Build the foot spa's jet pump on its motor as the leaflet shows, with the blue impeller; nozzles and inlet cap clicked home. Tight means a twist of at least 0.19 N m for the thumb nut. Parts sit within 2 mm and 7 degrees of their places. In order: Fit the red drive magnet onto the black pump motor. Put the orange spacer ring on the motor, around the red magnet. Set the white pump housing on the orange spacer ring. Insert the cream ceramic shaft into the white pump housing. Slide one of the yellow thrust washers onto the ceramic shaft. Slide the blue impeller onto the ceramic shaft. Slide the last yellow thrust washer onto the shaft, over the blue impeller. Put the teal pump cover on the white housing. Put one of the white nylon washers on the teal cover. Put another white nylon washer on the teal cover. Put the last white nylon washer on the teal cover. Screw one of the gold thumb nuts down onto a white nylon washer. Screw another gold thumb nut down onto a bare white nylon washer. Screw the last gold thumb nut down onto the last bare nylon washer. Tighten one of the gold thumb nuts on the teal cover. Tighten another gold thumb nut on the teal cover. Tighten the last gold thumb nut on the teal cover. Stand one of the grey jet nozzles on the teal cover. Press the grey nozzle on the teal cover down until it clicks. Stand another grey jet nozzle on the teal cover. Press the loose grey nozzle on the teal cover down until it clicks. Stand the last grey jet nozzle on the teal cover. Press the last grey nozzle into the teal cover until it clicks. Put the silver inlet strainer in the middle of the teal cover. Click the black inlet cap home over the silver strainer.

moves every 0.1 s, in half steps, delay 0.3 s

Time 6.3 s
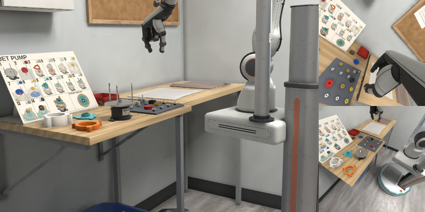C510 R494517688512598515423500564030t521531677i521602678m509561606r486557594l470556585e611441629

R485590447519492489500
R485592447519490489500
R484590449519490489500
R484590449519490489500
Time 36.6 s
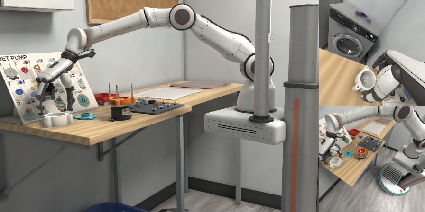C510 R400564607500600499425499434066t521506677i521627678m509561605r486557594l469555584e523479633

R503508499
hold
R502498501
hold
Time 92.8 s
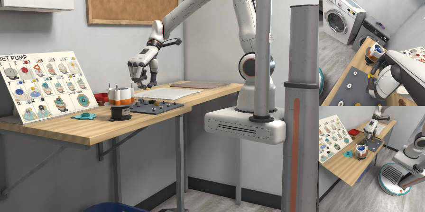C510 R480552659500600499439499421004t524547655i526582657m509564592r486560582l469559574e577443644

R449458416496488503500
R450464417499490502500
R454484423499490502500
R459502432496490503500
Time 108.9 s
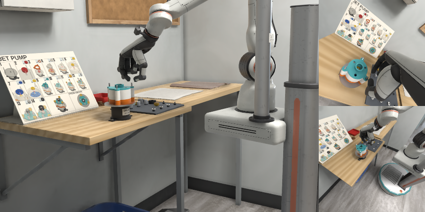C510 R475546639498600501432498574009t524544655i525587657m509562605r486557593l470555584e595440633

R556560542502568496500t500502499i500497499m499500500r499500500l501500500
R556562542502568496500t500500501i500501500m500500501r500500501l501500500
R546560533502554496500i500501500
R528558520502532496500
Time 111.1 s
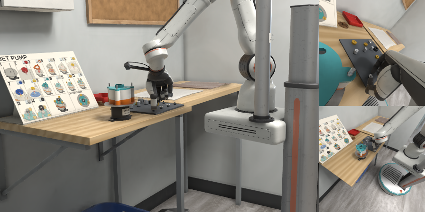C510 R494575652502600503506497600004t525548655i525585656m509562606r486557594l470555584e572443629

Rt500497500i500499500
Rt500500499i500498498m500500499r500500499l500500499
R502500501t500502499i500497498m500499495r500500496l500500496
Rt500505499i500496499r500500496l501500496
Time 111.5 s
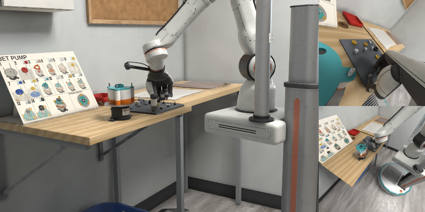C510 R494575652502600503506497600000t525551655i526581657m509562606r486557594l470555584e572443629

Rm500500495r500500496l501501496
Rm500500495r500500496l501501496
Ri501496498r500500496
Rm500500496r500501496l500501497
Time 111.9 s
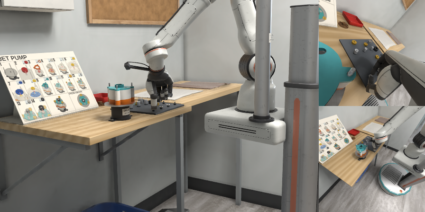C510 R494575652502600503506497600000t524551655i526580657m509561601r486557590l470555581e572443629

Rm500500496r500501496l500501497
hold
Rm500501497r499502498l500501498
hold
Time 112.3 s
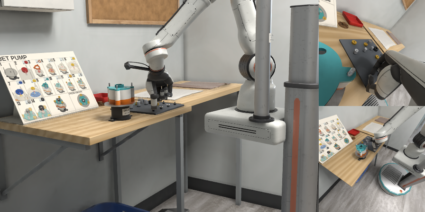C510 R494575652502600503506497600000t524551655i526580657m510562595r486557585l470557576e572443629

hold
R502498501m500501500r500501499
R502486501
R502468501
R502438501
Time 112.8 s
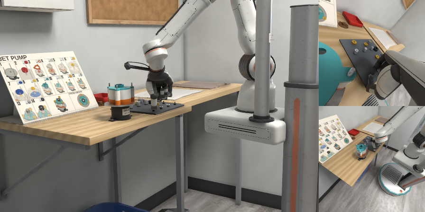C510 R494575652502600503506497600000t524551655i526580657m510563591r486559582l469558574e572443629

R500416500
R496402500
R485400495500496500500
R461414484500488500500
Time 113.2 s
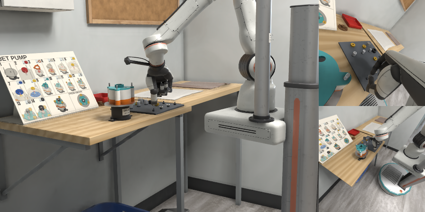C510 R494566652501600503506497600000t524551655i526580657m510563592r486560582l469558574e581441631

R435434474501482498500
R416460467501476498500
R404478464500472500500
R403486461500472500500
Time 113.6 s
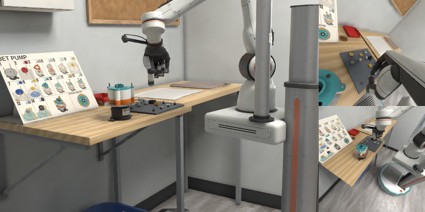C510 R488546649501600502500498600000t524551655i526580657m510563592r486560582l469558574e584441631

R403486461499472502500
R404486464499472502500
R412490466499474502500
R439506476498482504500
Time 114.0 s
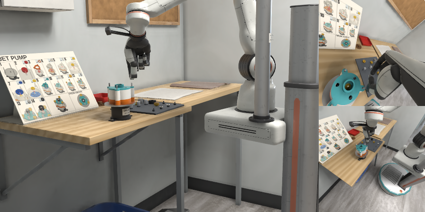C510 R467541641502600503480497598000t524551655i526580657m510563592r486560582l469558574e571444628

R470520488498490504500
R489518495
hold
hold
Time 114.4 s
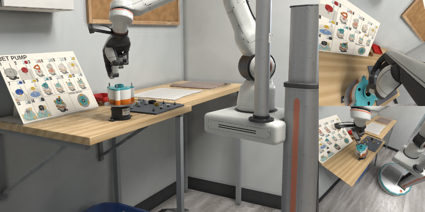C510 R451541635502600503465498594000t524551655i526580657m510563592r486560582l469558574e562447626

hold
R504504502501500503500
R504508502500500504500
R504508502
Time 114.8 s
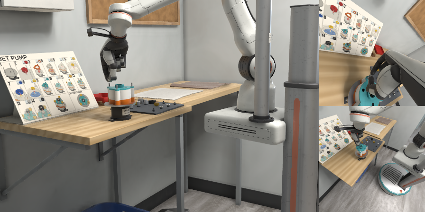C510 R450542635501600503464498593000t524551655i526580657m510563592r486560582l469558574e562447625

R504508502
R502514501
R503516499
R503510499
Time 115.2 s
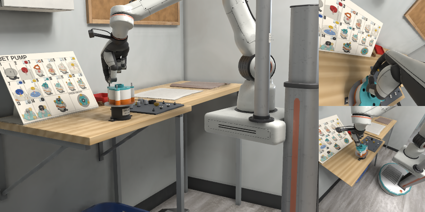C510 R450544635499600503464497593000t524551655i526580657m510563592r486560582l469558574e562447626

hold
hold
Rt501503498i501497498
Rt500501499i500499499
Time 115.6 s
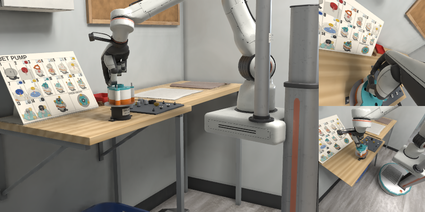C510 R450547635499600503464497593000t524551655i526580657m510563592r486560582l469558574e562447625

Rt500499500i500501500
Rt500498500
Rt500497500i500502500
Rt500497500i500503500
Rt500495500i499506500m500499502r500499502l500499502
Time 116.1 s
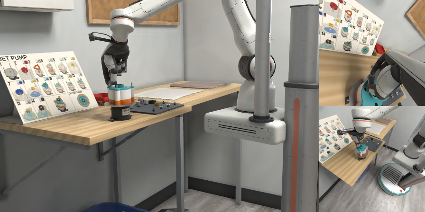C510 R450547635499600503464497593000t525551655i526581657m510563592r486560582l469558574e562447625

Rt500497500m500499507
Ri499502500m499500509r500496505l501498507
Rt500501500m499500508r500499508
Rm500499505
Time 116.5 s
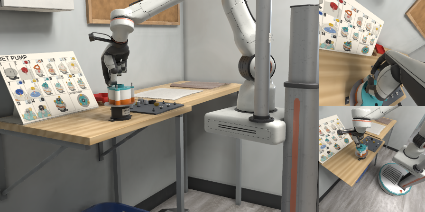C510 R450547635499600503464497593007t524546655i526586657m510563593r486559583l469558575e562447625

Rm500500503r500501505l500500502
Rm500500503l500500503
Rr500500502
R502494501
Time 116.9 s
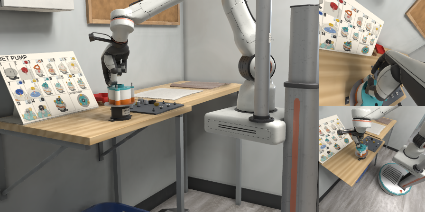C510 R450547635499600503464497593006t524546655i525587657m509561603r486557591l470556581e562447625

R503474504
R508458511500502500500
R527472537500510500500
R545496565500520500500
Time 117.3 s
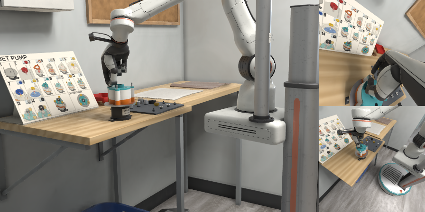C510 R450546635499600503464497593006t524546655i525587657m509561605r486557593l469556584e562447626

R556520579498526499500
R561532582500528500500
R567538573501528498500
R576538564501528498500
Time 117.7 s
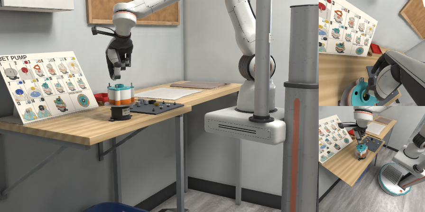C510 R456542645499600503474497596006t524546655i525587657m509561605r486557593l470556584e568445629

R585540549503530499500
R594540535503530499500
R599540520501528498500
R601540510501526498500
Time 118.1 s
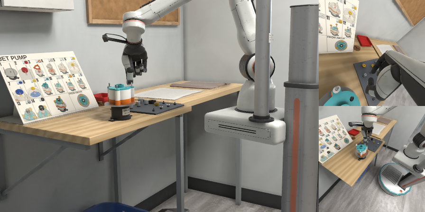C510 R472551660500600502495498600006t524546655i525587657m509561605r486557593l470556584e573443632

R592548506501524498500
R580558504502522496500
R549556503502514496500
R522548501
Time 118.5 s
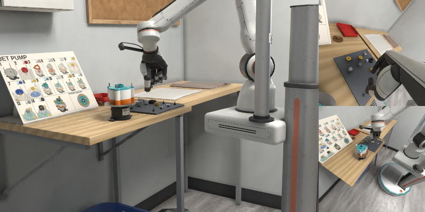C510 R493560663500600502515498599006t524546655i525587657m509561605r486557593l470556584e581441633

R506530501
R502510501
hold
hold
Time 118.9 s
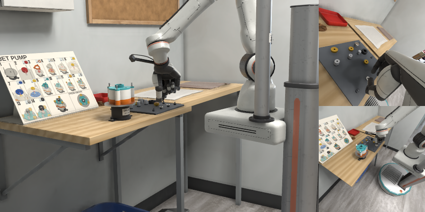C510 R502571664501600503524497597006t524546655i525587657m509561605r486557593l470556584e577442632

hold
R502512501
R502524501
R502518501
R502504501497500501500
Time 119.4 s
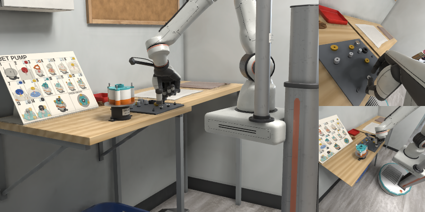C510 R502572664501600503523497597006t524546655i525587657m509561605r486557593l470556584e576442632

hold
hold
Rt500502500i501496499
Rt500505500i501494500
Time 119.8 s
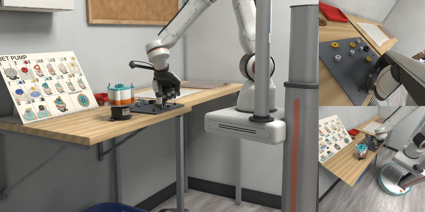C510 R502575664501600502524498597006t524546655i525587657m509561605r486557593l470556584e575443632

hold
Rt500504500i500495500
Rt500503500i501494500
hold
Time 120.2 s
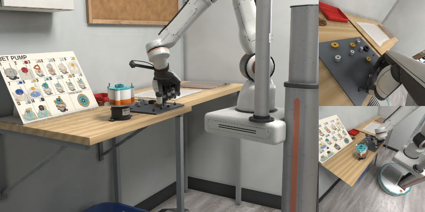C510 R502575664501600502524498597001t525550655i526583657m509561605r486557593l470556584e575443632

Rt500500499i500498498
Rt500503497i500497496m500500496r500500496l501500497
Ri500497497l501501496
Rt501505498i501495498m500500495r500500496
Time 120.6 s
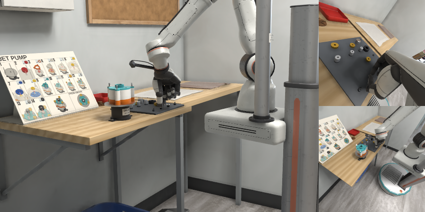C510 R502575664501600502524498597000t524551656i526580658m509562605r486557593l470556584e575443632

Ri501495499m500500495r500500496l501501497
Rr500500496l500501497
Rm500500496r500501496l500501497
Rm500500496r499501496l500501497
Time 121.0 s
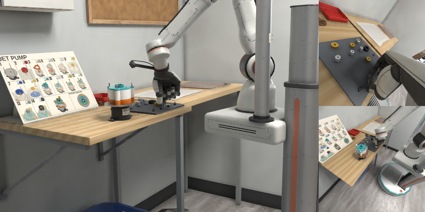C510 R502575664501600502524498597000t524551655i526580657m509562600r486557589l470557580e575443632

hold
Rm500501497r499501497l500500498
hold
hold
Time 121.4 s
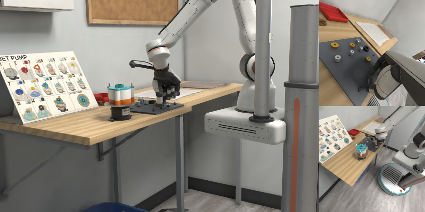C510 R502575664501600502524498597000t525551655i526580658m509562594r486558584l469558576e575443632

R502498501r500502499
R502484501
R502464501
R500436496500496500500
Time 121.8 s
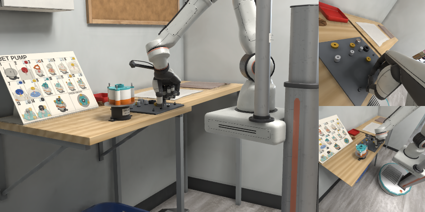C510 R502575664501600502524498597000t525551655i526580658m509563592r486559581l469558574e575443632

R498416486500492500500
R490416460500478500500
R483426432501462498500
R476444414501450498500
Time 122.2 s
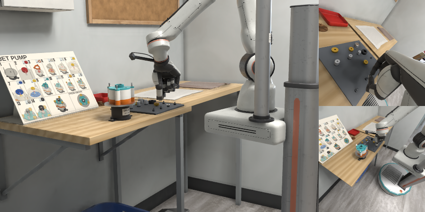C510 R501562662501600502521498598000t525551655i526580658m509563592r486560581l469558574e584441633

R470462404500442500500
R462468403497436501500
R453468407497436501500
R438466416497434501500
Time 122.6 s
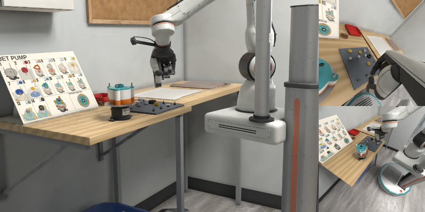C510 R496550645500600503485497599000t525551655i526580658m509563592r486560581l469558574e595440633

R426468428497434501500
R415468440496436500500
R408470450496440500500
R408474457496440503500
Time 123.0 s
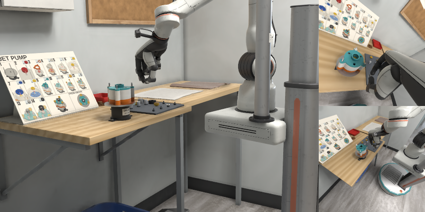C510 R482543626500600503440497580000t525551655i526580658m509563592r486560581l469558574e596440633

R414484462496446505500
R446508479496466505500
R476530491497484505500
R496526498
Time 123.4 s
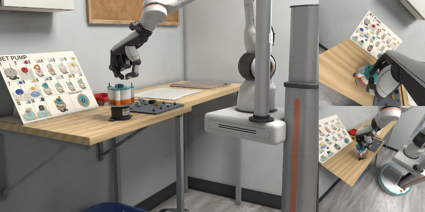C510 R463538616501600502411500547000t525551655i526580658m509563592r486560581l469558574e588440631

R502510501
hold
hold
hold
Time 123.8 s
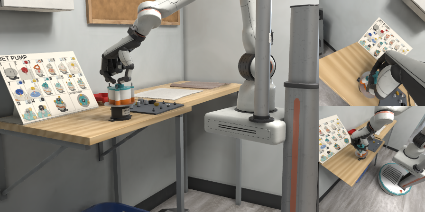C510 R459543615499600501408499540000t525551655i526580658m509563592r486560581l469558574e585441630

hold
R502500501501500503500
R504500502502500505500
R504502502502500505500
R502506501500500504500
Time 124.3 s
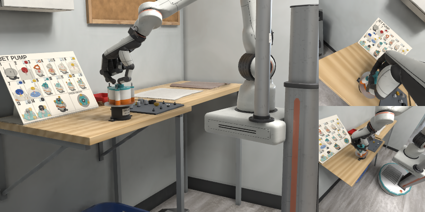C510 R459543615498600501409498540000t525551655i526580658m509563592r486560581l469558574e586441630

R502510501
R502510501
R502514501
R502516501
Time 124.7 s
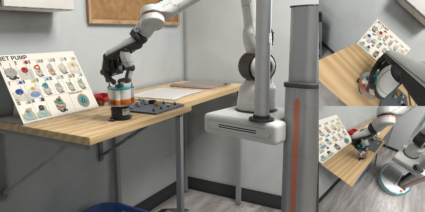C510 R459544615495600502409495540000t525551655i526580658m509563592r486560581l469558574e586441630

R502510501
hold
hold
Rt500503499i500496497
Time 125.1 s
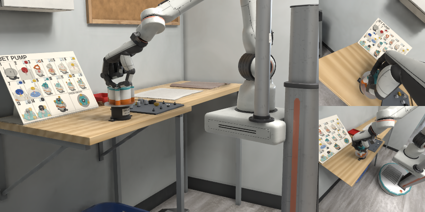C510 R459547615495600502409495540000t525551655i526580658m509563592r486560581l469558574e585441630

Rt500501500i500499499
Rt500499500i500501500
hold
Rt500497500i500503501
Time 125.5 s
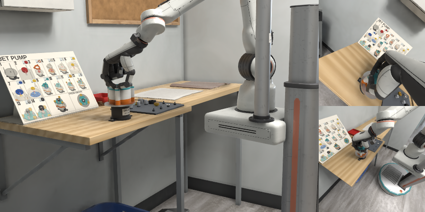C510 R459547615495600502409495540000t524551655i526580657m509563592r486560581l469558574e585441630

Rt500495500i499507500m500500503r500497504l500499502
Rt500497500i499506499m500500508r500496505
Rm500499510r500498509l501498507
Rm500500503
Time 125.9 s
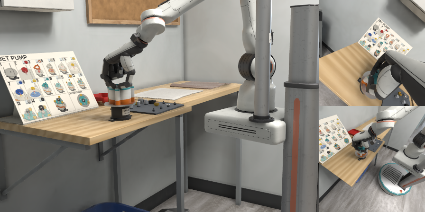C510 R459547615495600502409495540002t524549655i526582658m509563592r486560581l469558574e585441630

Rm500500503r500501505l501499505
Rm500500503r500500503
Rm500499505l500500503
Rm499500503
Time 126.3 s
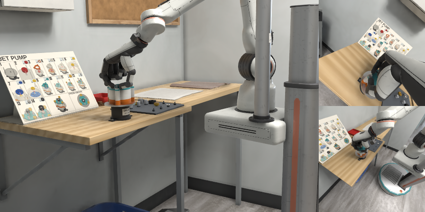C510 R459547615495600502409495540007t524546655i525587657m509562600r486557591l469556581e585441630

Rr500500501
R502494501l501500500
R502474501
R505450504500504500500
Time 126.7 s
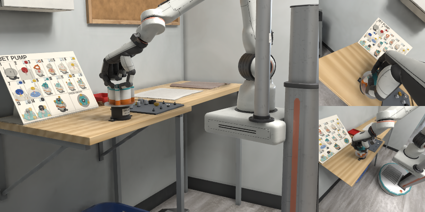C510 R459547615495600502409495540007t524546655i525587657m509561605r486557593l469556585e585441630

R517436521500520500500
R531440537500536500500
R542474551501552498500
R550512559499562497500
